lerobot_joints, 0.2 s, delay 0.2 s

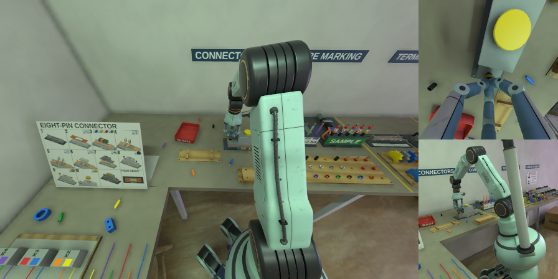R joints 42 21 98 9 53 -167, 357 -331 82, 0 -1 -100, -49 87 0, 0, tips 0 -5 146, 6 4 146, -4 4 146. Torso joints 157. Base. Head -45 45. Camera 38 154 609, 50 -50 -71, -70 -71 0
{"j1.pos": 42.3, "j2.pos": 20.9, "j3.pos": 97.5, "j4.pos": 8.9, "j5.pos": 53.5, "j6.pos": -166.5, "grip.pos": 0, "thumb_x.pos": 0.0, "thumb_y.pos": -4.6, "thumb_z.pos": 146.2, "index_x.pos": 6.2, "index_y.pos": 3.8, "index_z.pos": 146.0, "middle_x.pos": -4.3, "middle_y.pos": 4.0, "middle_z.pos": 146.3, "t1.pos": 156.6, "forward.pos": 0.0, "left.pos": 0.0, "turn_left.pos": 0.0, "pan.pos": -44.6, "tilt.pos": 45.1}

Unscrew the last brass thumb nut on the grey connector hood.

{"j1.pos": 42.4, "j2.pos": 20.3, "j3.pos": 97.4, "j4.pos": 8.9, "j5.pos": 54.5, "j6.pos": -162.6, "grip.pos": 10, "thumb_x.pos": 0.0, "thumb_y.pos": 8.8, "thumb_z.pos": 137.8, "index_x.pos": -10.8, "index_y.pos": -6.6, "index_z.pos": 133.6, "middle_x.pos": 13.2, "middle_y.pos": -7.4, "middle_z.pos": 132.9, "t1.pos": 156.5, "forward.pos": -0.1, "left.pos": 0.1, "turn_left.pos": 0.0, "pan.pos": -44.6, "tilt.pos": 45.1}
